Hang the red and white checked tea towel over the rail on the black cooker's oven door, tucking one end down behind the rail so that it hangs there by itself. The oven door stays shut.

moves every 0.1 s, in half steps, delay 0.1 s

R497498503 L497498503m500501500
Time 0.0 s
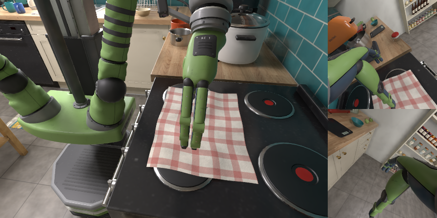C540 R375548262500600500485500401118t515472641i523610644m506610644e347519374 L513560321500600500515500599118t515527641i523390644m506390644e471507426

L503498516500498500500t500498501i500502500
L510500535500496500500t500491503i500507501m500504500
L524504565500492500500t500496502i500505500m500505500
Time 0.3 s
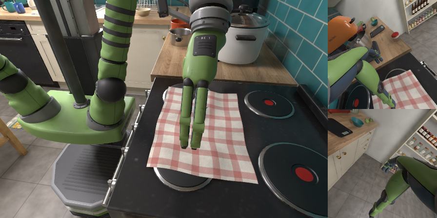C540 R375548262500600500485500401118t515472641i523610644m506610644e347519374 L513560321500600500515500599118t515527641i523390644m506390644e471507426

R500498503 L534510593500490500500t500496501i500504500m500505500
L543516614500488500500t500496500i500503500m500505500
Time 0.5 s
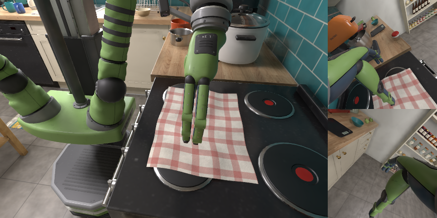C540 R375548262500600500485500401118t515472641i523610644m506610644e347519374 L514560324500600500514500599112t515521643i523395644m506393644e470507428

L545524626500486500500i500504500m500505500
L546530627500486500500t500496500i500504500m500505500
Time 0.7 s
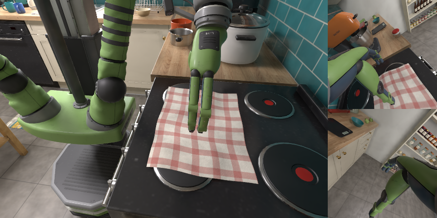C540 R375548262500600500485500401118t515472641i523610644m506610644e347519374 L518561332500600500511500599108t515520643i523397644m506396644e468508433

L546536627502486499500t500497500i500504500m500505500
L545540626502486499500t499498502i500504500m500505500
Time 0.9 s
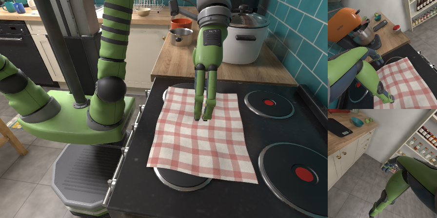C540 R375548262500600500485500401118t515472641i523610644m506610644e347519374 L521564341500600500507500600102t515517643i523400644m506400644e465508438

L545544626503486500500t500497500i500504500m500505500e466512548
R497498503 L545548623501486502500t500499501i500504500e470512542
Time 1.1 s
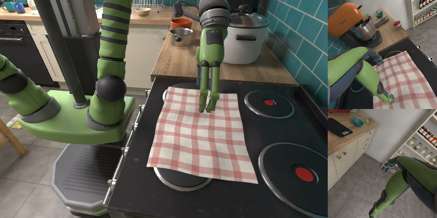C540 R375548262500600500485500401118t515472641i523610644m506610644e347519374 L525567351500600500503500600098t515515644i523402644m506403644e463510443

L543554620501486502500
L540558614500488500500t500499499
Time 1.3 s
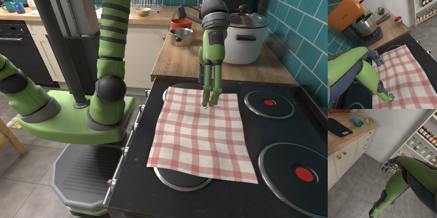C540 R375548262500600500485500401118t515472641i523610644m506610644e347519374 L528570360500600501500499600093t515514644i523405644m506406644e461511447

L537562606502488499500t500496502i500501500m500501500
L532560590502490499500t500498500m501500500
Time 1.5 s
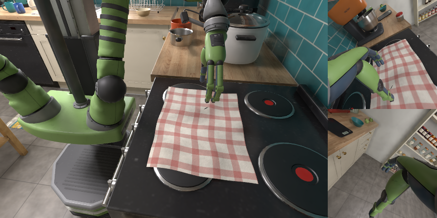C540 R375548262500600500485500401118t515472641i523610644m506610644e347520374 L532575368499600500496499600095t515515645i523406644m506406644e459512450

L525552570502492499500t500498500m501500500
L516536549t500499498m500499500
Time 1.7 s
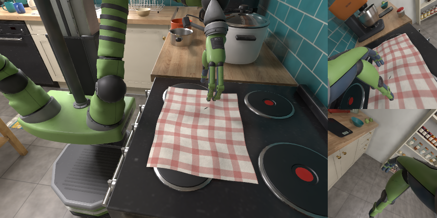C540 R375548262500600500485500401118t515472641i523610644m506610644e347520374 L535580376500600501493499600091t515512646i523406644m506406644e458513452

hold
Lt500499498
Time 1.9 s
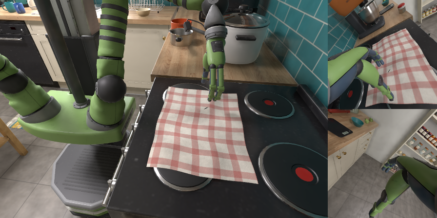C540 R375548262500600500485500401118t515472641i523610644m506610644e347520374 L536583380500600501491499600091t515513645i523406644m507406644e458513454

hold
hold
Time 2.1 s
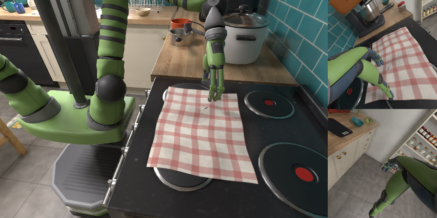C540 R375548262500600500485500401118t515472641i523610644m506610644e347519374 L537584382500600501491499600091t515512644i523406644m506406644e458514454

L498498501
hold
hold
hold
L497496503
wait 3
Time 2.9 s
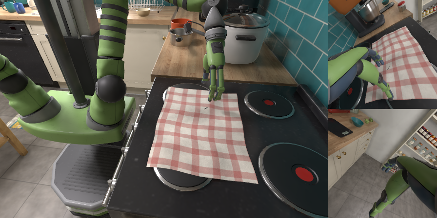C540 R375548262500600500485500401118t515472641i523610644m506610644e347519374 L537584382500600501491499600091t515512643i523406644m506406644e458514454

L498502501m500501500
L496526498500506500500
L495550497500514500500
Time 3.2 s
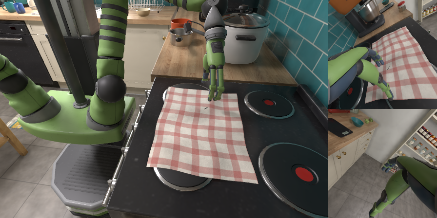C540 R375548262500600500485500401118t515472641i523610644m506610644e347519374 L537584382500600501491499600091t515512643i523406644m506406644e458514454

L495560497
L496554498
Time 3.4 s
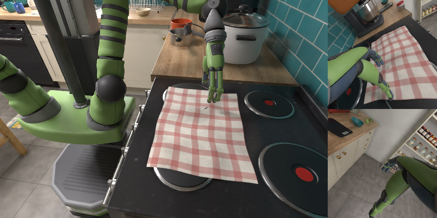C540 R375548262500600500485500401118t515472641i523610644m506610644e347519374 L537587382500600501493499600091t515512643i523406644m506406644e459514454

L497534500
L497518500
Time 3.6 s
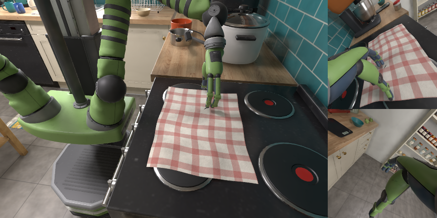C540 R375548262500600500485500401118t515472641i523610644m506610644e347519374 L536592381500600501497499600090t515512643i523406644m506406644e461514455

hold
hold
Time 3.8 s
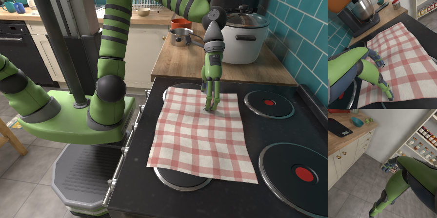C540 R375548262500600500485500401118t515472641i523610644m506610644e347519374 L536594381500600501497499600091t515512642i523406644m506406644e462515455

hold
Lt500496501i500502500m500503500
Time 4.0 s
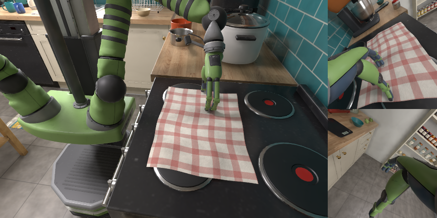C540 R375548262500600500485500401118t515472641i523610644m506610644e347519374 L536594381500600502497498600091t515513642i523406644m506406644e462514454

L498502504500500500500t500494502i500503500m500502500
Lt500483505i500510500m500505500
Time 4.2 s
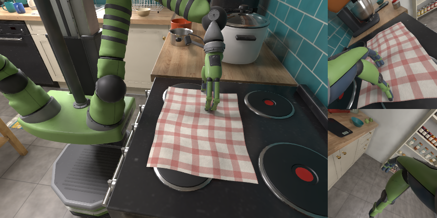C540 R375548262500600500485500401118t515472641i523610644m506610644e347519374 L536594381500600502497498600090t515512642i523407644m506408644e462514454

L498500501t500473506i499517499m500509499
L498502501500500500500t501470506i499518498m500510499
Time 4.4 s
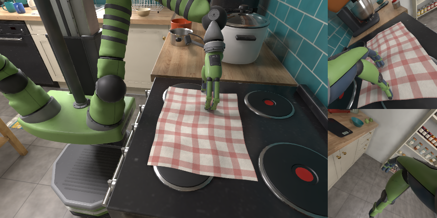C540 R375548262500600500485500401118t515472641i523610644m506610644e347519374 L536593381500600502497498600081t515507644i523412644m506411644e462514454

Lt501474504i499517498m500509499
L498508501500502500500t501505499i501496501m500501501
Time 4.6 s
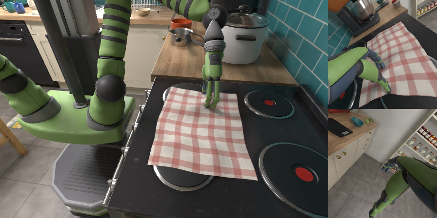C540 R375548262500600500485500401118t515472641i523610644m506610644e347519374 L536593381500600503497497600058t514494647i522425643m506418643e462514454

L497510500500502500500t501508497i501493501m500501501
Lt501510497i501494501
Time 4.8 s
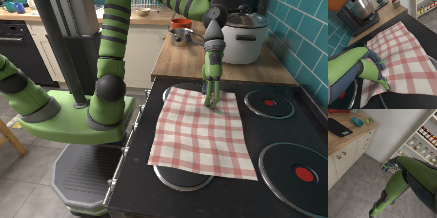C540 R375548262500600500485500401118t515472641i523610644m506610644e347519374 L536593381500600504497496600059t514495647i522423644m506419643e462514453

L497506503500500500500t501501499i501500501m500503500
L497504503503500500500t500496501i500502501m500501500
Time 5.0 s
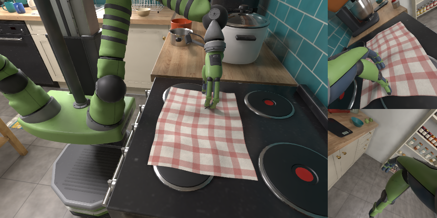C540 R375548262500600500485500401118t515472641i523610644m506610644e347519374 L536593381500600503498497600064t515500645i523423643m506420644e462514453

Lt500486502i500508499m500504499
L498506501506500501500t501475503i499515497m500508498
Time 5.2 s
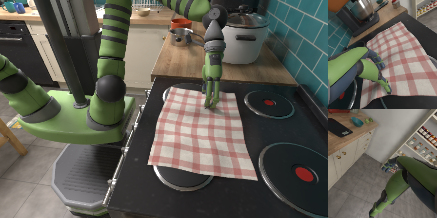C540 R375548262500600500485500401118t515472641i523610644m506610644e347519374 L536593381500600503498497600061t515498645i523424643m506421644e462514454

L498504501t501469502i499518496m500511497
L497506500504500499500t502470501i499515497m500511498
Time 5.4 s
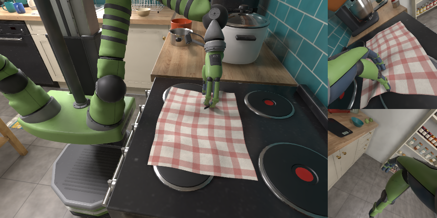C540 R375548262500600500485500401118t515472641i523610644m506610644e347519374 L536593381500600505498495600042t514488647i522435641m506427642e462514453

L497506500503500500500t501479500m500509499
L497508500503500500500t501490500i500505501m500508501
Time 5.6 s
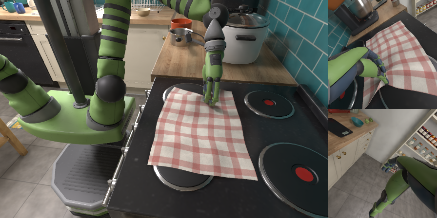C540 R375548262500600500485500401118t515472641i523610644m506610644e347519374 L536593381500600506497494600018t515472647i522444639m506434641e462513452

L497508500503500500500t501496500i500502502m500506501
L499508498503500500500t501501500i501498502m500501501
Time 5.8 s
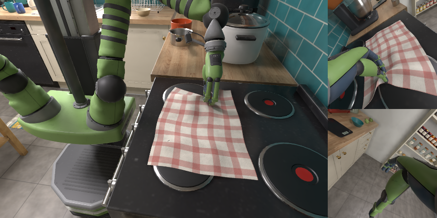C540 R375548262500600500485500401118t515472641i523610644m506610644e347519374 L536593381500600507497493600012t515469647i522446640m506439641e462513452

L497508500503500500500t500506500i501494503m500499502
L497508500504500502500t500512500i501490503m500496502
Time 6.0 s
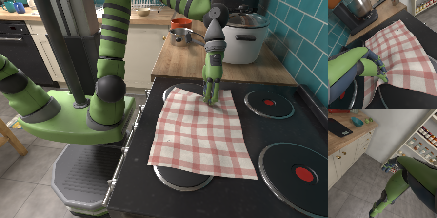C540 R375548262500600500485500401118t515472641i523610644m506610644e347519374 L536593381500600508497492600013t515470647i522445641m506440642e462513451

L498506501506500501500t500509500i501495502m500499502
Lt501508499
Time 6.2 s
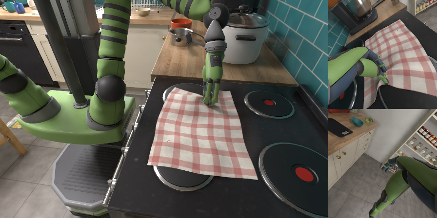C540 R375548262500600500485500401118t515472641i523610644m506610644e347519374 L536593381500600509497491600023t514477647i523439643m506437644e462512450

L498506504506500501500t501500499i500502500m500503500
L498506504t500496500m500501500
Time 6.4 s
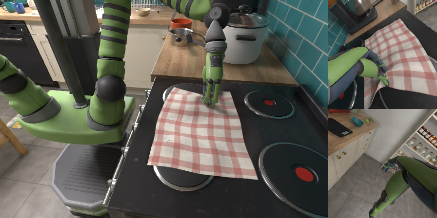C540 R375548262500600500485500401118t515472641i523610644m506610644e347519374 L536593381500599510497490599026t515480647i523440643m506439644e462512449

Lt500486500i499507498m500504498
Lt501475499i498513495m500507497
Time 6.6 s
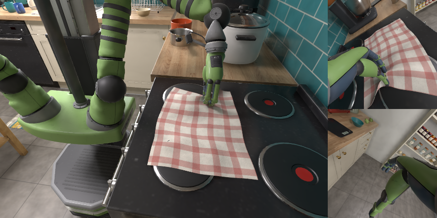C540 R375548262500600500485500401118t515472641i523610644m506610644e347520374 L536593381500599511497489599022t515478647i523442643m506440643e462512449

Lt502469498i498515494m500509497
Lt502471497i498513496m500509498
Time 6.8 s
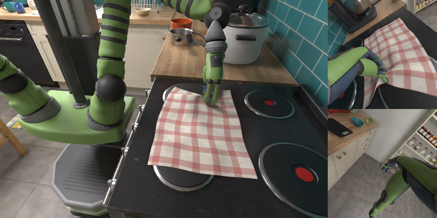C540 R375548262500600500485500401118t515472641i523610644m506610644e347519374 L536593381500599512497488599008t514469647i522447641m506445641e462512449

Lt503474496i498514495
L497506503497500500500t504474496i498515495m500506499
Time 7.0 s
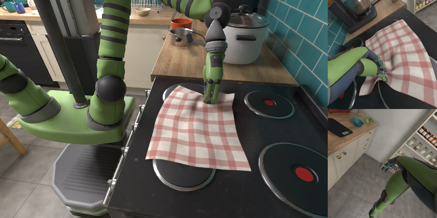C540 R375548262500600500485500401118t515472641i523610644m506610644e347519374 L536593381500599512497488599003t512466647i522448642m506448641e462512449

Lt505474496i498516494m499507498
Lt505473496i498516494m499508498
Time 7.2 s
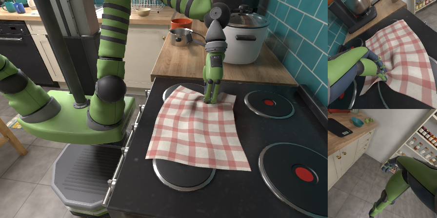C540 R375548262500600500485500401118t515472641i523610644m506610644e347519374 L536593381500599512497488599002t512465646i522449642m506448642e462512449

Li498516494
L498508501498502501500
